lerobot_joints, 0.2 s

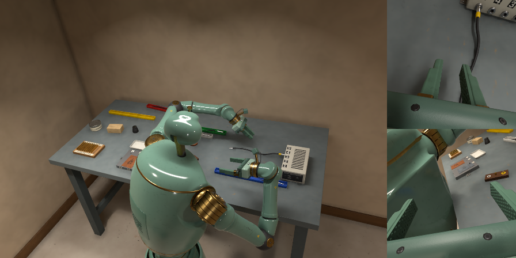R joints 49 21 -17 125 -91 104 -54, 341 -47 201, -51 85 -13, 85 46 -25, 110. L joints 115 48 -106 88 -76 43 -37, 677 176 83, 42 -59 -69, -81 -59 1, 26. Torso joints 185. Base. Camera -281 -935 1196, 38 72 -58, 85 -52 -10
{"right_j1.pos": 48.9, "right_j2.pos": 21.4, "right_j3.pos": -17.5, "right_j4.pos": 125.3, "right_j5.pos": -91.2, "right_j6.pos": 104.5, "right_j7.pos": -53.6, "right_grip.pos": 100, "left_j1.pos": 114.9, "left_j2.pos": 47.6, "left_j3.pos": -105.9, "left_j4.pos": 87.6, "left_j5.pos": -75.6, "left_j6.pos": 43.1, "left_j7.pos": -36.8, "left_grip.pos": 24, "t1.pos": 184.7, "forward.pos": 0.0, "left.pos": 0.0, "turn_left.pos": 0.0}

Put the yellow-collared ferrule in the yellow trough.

{"right_j1.pos": 48.8, "right_j2.pos": 21.4, "right_j3.pos": -17.5, "right_j4.pos": 125.3, "right_j5.pos": -91.2, "right_j6.pos": 104.5, "right_j7.pos": -53.7, "right_grip.pos": 100, "left_j1.pos": 114.5, "left_j2.pos": 39.2, "left_j3.pos": -106.2, "left_j4.pos": 83.3, "left_j5.pos": -77.8, "left_j6.pos": 40.6, "left_j7.pos": -30.1, "left_grip.pos": 24, "t1.pos": 184.8, "forward.pos": -0.1, "left.pos": 0.0, "turn_left.pos": 0.0}
